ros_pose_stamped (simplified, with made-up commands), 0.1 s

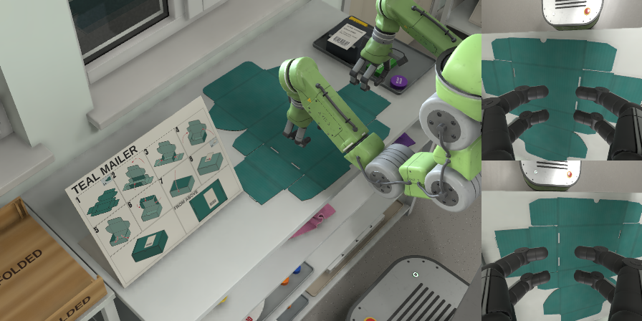R 473 -117 151, 0 25 -97, 0 97 25, 32, tips 18 -24 130, 18 24 131, -18 24 131, -18 -24 131. L 472 131 150, 0 -26 -96, 0 96 -26, 33, tips 18 25 131, 18 -25 131, -18 -25 131, -18 24 131. Base. Camera -204 1069 1370, 46 -46 -76, -71 -70 0
right_pose: {position: {x: 0.4730, y: -0.1170, z: 0.1514}, orientation: {x: -0.001, y: 0.992, z: 0.128, w: 0.000}}
right_gripper: {position: 0.0322}
right_thumb: {thumb_x: 0.0184, thumb_y: -0.0242, thumb_z: 0.1303}
right_index: {index_x: 0.0184, index_y: 0.0240, index_z: 0.1306}
right_middle: {middle_x: -0.0184, middle_y: 0.0240, middle_z: 0.1306}
right_ring: {ring_x: -0.0184, ring_y: -0.0240, ring_z: 0.1306}
left_pose: {position: {x: 0.4718, y: 0.1313, z: 0.1499}, orientation: {x: -0.001, y: 0.991, z: -0.133, w: 0.001}}
left_gripper: {position: 0.0332}
left_thumb: {thumb_x: 0.0184, thumb_y: 0.0246, thumb_z: 0.1307}
left_index: {index_x: 0.0184, index_y: -0.0246, index_z: 0.1308}
left_middle: {middle_x: -0.0184, middle_y: -0.0246, middle_z: 0.1308}
left_ring: {ring_x: -0.0184, ring_y: 0.0244, ring_z: 0.1307}
base: {forward: 0.0000, left: 0.0000, turn_left: 0.000}

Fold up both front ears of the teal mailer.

right_pose: {position: {x: 0.4723, y: -0.1220, z: 0.1511}, orientation: {x: -0.001, y: 0.991, z: 0.130, w: 0.001}}
right_gripper: {position: 0.0328}
right_thumb: {thumb_x: 0.0184, thumb_y: -0.0248, thumb_z: 0.1312}
right_index: {index_x: 0.0184, index_y: 0.0242, index_z: 0.1307}
right_middle: {middle_x: -0.0184, middle_y: 0.0242, middle_z: 0.1307}
right_ring: {ring_x: -0.0184, ring_y: -0.0243, ring_z: 0.1307}
left_pose: {position: {x: 0.4711, y: 0.1262, z: 0.1509}, orientation: {x: -0.001, y: 0.992, z: -0.130, w: 0.002}}
left_gripper: {position: 0.0330}
left_thumb: {thumb_x: 0.0184, thumb_y: 0.0243, thumb_z: 0.1307}
left_index: {index_x: 0.0184, index_y: -0.0242, index_z: 0.1309}
left_middle: {middle_x: -0.0184, middle_y: -0.0242, middle_z: 0.1309}
left_ring: {ring_x: -0.0184, ring_y: 0.0242, ring_z: 0.1308}
base: {forward: -0.0001, left: -0.0024, turn_left: 0.000}
